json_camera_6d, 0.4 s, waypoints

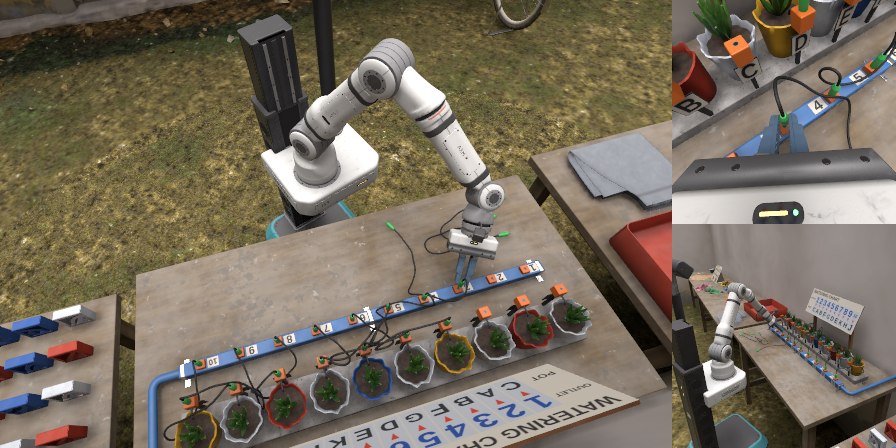R 325 141 929, -14 95 28, -97 -20 16, 11. Base. Camera 969, -5 -52 -85
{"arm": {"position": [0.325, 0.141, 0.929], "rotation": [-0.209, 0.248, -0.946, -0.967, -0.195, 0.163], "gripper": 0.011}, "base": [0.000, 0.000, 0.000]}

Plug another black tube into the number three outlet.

{"arm": {"position": [0.326, 0.148, 0.942], "rotation": [-0.202, 0.253, -0.946, -0.969, -0.195, 0.155], "gripper": 0.000}, "base": [0.001, 0.000, 0.000]}
